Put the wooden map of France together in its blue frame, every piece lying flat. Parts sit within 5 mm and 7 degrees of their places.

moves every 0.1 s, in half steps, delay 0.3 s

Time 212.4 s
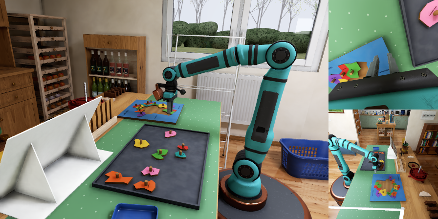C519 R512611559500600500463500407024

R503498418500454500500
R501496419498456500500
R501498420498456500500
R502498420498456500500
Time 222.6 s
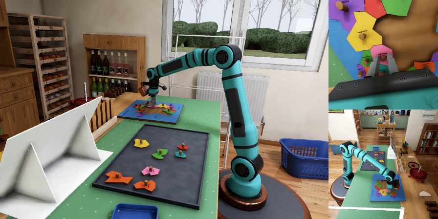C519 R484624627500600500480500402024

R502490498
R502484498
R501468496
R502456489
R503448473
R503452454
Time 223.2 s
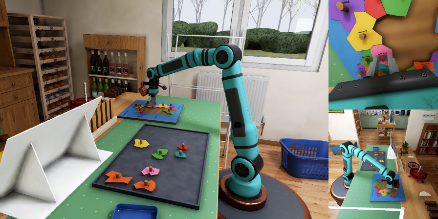C519 R484623627500600500480500402024

R503460426500498500500
R502468403
R504474383
R505484371
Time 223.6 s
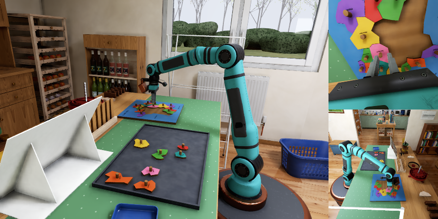C519 R484616623500600500479500402024

R504490365500498500500
R504494365
R504496365
R507498364
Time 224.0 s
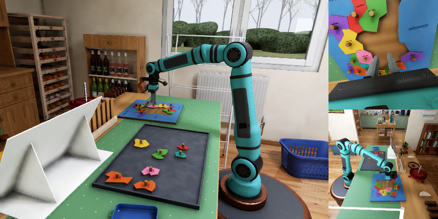C519 R484612605500600500480500402024

R507498364498498500500
R505498365
R503498365
R504498365
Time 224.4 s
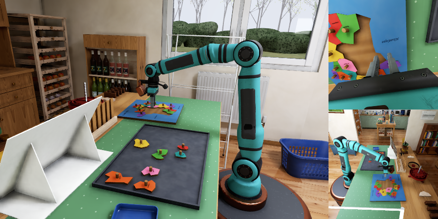C519 R485611581500600501481501402024

R504496365
R506496365498498500500
R504498363
R504498363
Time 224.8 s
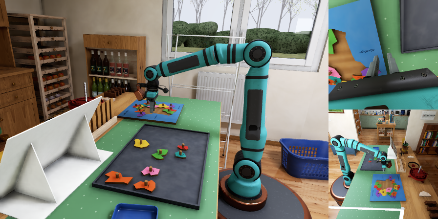C519 R485611558500600501482501402024

R505498365500498500500
R505498365
R505498365498498500500
R504498366
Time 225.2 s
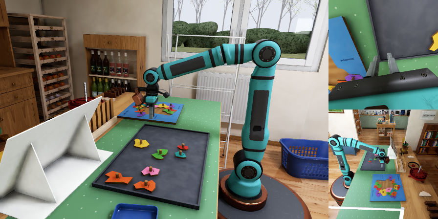C519 R486611534500600501483501401024

R502498366
R503498366498498500500
R502498364
R503496364
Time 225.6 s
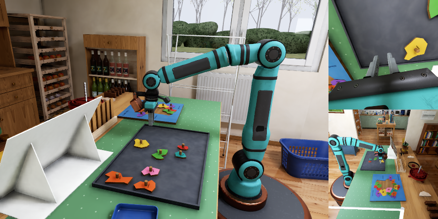C519 R487611511500600501484501401024

R503496364
R504498366498498500500
R504498366
R504498366
